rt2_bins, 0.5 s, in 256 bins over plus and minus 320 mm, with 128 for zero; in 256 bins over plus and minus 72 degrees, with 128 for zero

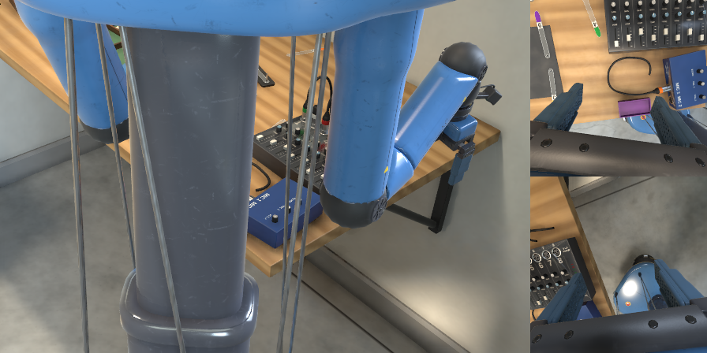R 360 -399 178, 16 -2 -99, -77 -62 -12, 94. L 517 16 209, 11 -23 -97, -88 -48 1, 94. Base. Camera -826 -85 993, 80 0 -60, 5 -100 7

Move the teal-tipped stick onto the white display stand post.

0 128 128 128 128 128 128 0 128 128 128 128 128 128 0 156 178 96
